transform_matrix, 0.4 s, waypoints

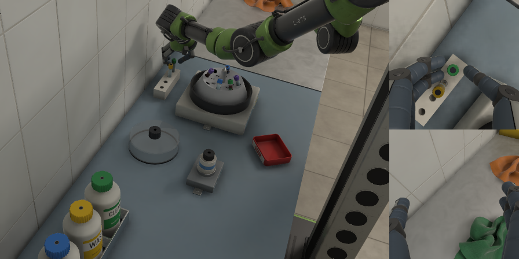R 453 -606 257, 60 -60 -54, -72 -69 -4, 126, tips 0 -75 146, 12 74 147, -12 74 147. L 596 -177 85, 31 -31 -90, -84 -54 -10, 26, tips 0 22 145, 12 -21 146, -12 -21 147. Base. Camera 173 1145 973, 18 -74 -65, -94 -32 11
right matrix: 0.344 -0.725 0.597 0.453 -0.416 -0.688 -0.595 -0.606 0.842 -0.044 -0.538 0.257; gripper: 0.126; thumb: 0.000 -0.075 0.146; index: 0.012 0.074 0.147; middle: -0.012 0.074 0.147
left matrix: 0.448 -0.837 0.315 0.596 -0.782 -0.538 -0.315 -0.177 0.433 -0.105 -0.895 0.085; gripper: 0.026; thumb: 0.000 0.022 0.145; index: 0.012 -0.021 0.146; middle: -0.012 -0.021 0.147
base: 0.000 0.000 0.000

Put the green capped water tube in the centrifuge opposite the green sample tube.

right matrix: 0.343 -0.725 0.598 0.452 -0.415 -0.688 -0.596 -0.606 0.843 -0.044 -0.537 0.257
left matrix: 0.448 -0.836 0.316 0.596 -0.782 -0.538 -0.315 -0.177 0.434 -0.105 -0.895 0.084; gripper: 0.013; thumb: 0.000 0.014 0.145; index: 0.012 -0.014 0.146; middle: -0.012 -0.013 0.147
